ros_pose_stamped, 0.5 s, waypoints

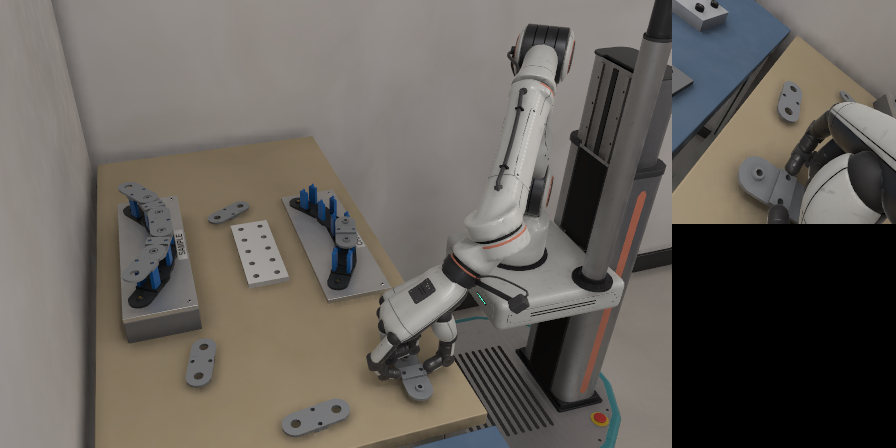R 483 407 14, 0 0 -100, 100 0 0, 22, tips 24 37 155, 24 97 156, 9 62 92, -14 58 82, -30 58 74. Base. Camera 809 1116 828, -22 -81 -55, -96 27 0
pose: {position: {x: 0.4828, y: 0.4065, z: 0.0144}, orientation: {x: -0.706, y: -0.708, z: -0.001, w: 0.000}}
gripper: {position: 0.0216}
thumb: {thumb_x: 0.0239, thumb_y: 0.0366, thumb_z: 0.1548}
index: {index_x: 0.0238, index_y: 0.0969, index_z: 0.1560}
middle: {middle_x: 0.0090, middle_y: 0.0622, middle_z: 0.0920}
ring: {ring_x: -0.0137, ring_y: 0.0583, ring_z: 0.0817}
little: {little_x: -0.0305, little_y: 0.0582, little_z: 0.0740}
base: {forward: 0.0000, left: 0.0000, turn_left: 0.000}

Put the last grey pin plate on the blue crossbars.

pose: {position: {x: 0.4840, y: 0.3949, z: 0.0367}, orientation: {x: -0.704, y: -0.710, z: 0.000, w: 0.000}}
gripper: {position: 0.0074}
thumb: {thumb_x: 0.0244, thumb_y: 0.0419, thumb_z: 0.1531}
index: {index_x: 0.0244, index_y: 0.0919, index_z: 0.1542}
middle: {middle_x: 0.0090, middle_y: 0.0635, middle_z: 0.0896}
ring: {ring_x: -0.0148, ring_y: 0.0604, ring_z: 0.0801}
little: {little_x: -0.0308, little_y: 0.0597, little_z: 0.0718}
